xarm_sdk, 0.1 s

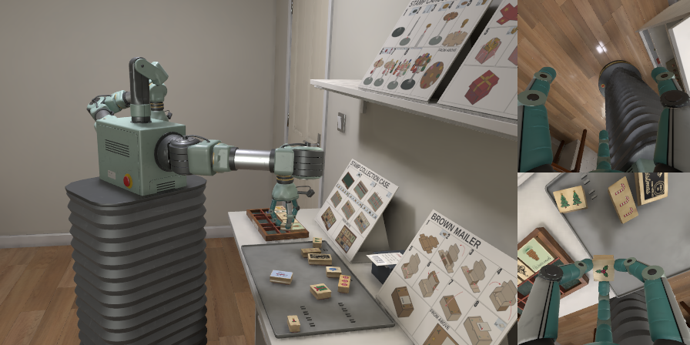R 390 -321 922, 2 -4 -100, -100 6 -3, 32, tips 0 -26 146, 21 13 146, -19 11 146. L 303 330 1114, 0 0 -100, 76 -65 0, 142, tips 0 82 147, 71 -41 147, -71 -41 147. Base. Camera -796 -1339 1507, 69 68 -25, 70 -71 2
right.set_servo_cartesian([390.2, -321.5, 922.0, -178.5, -2.3, -93.5])
right.set_gripper_position(193)
right.move_thumb(0.0, -25.7, 146.3)
right.move_index(21.5, 12.5, 146.2)
right.move_middle(-18.7, 11.3, 145.9)
left.set_servo_cartesian([303.0, 330.3, 1113.9, 179.8, 0.1, 49.7])
left.set_gripper_position(850)
left.move_thumb(0.0, 82.0, 146.6)
left.move_index(71.1, -41.0, 146.5)
left.move_middle(-71.1, -41.0, 146.5)
base.move(0.0, 0.0, 0.0)

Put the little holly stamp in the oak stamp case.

right.set_servo_cartesian([411.5, -296.3, 922.8, -179.3, -3.5, -68.4])
right.set_gripper_position(104)
right.move_thumb(0.0, -20.5, 144.5)
right.move_index(15.9, 7.0, 143.8)
right.move_middle(-14.8, 8.3, 143.7)
left.set_servo_cartesian([303.2, 330.2, 1114.0, 179.8, 0.2, 49.7])
base.move(0.0, -0.1, 0.0)
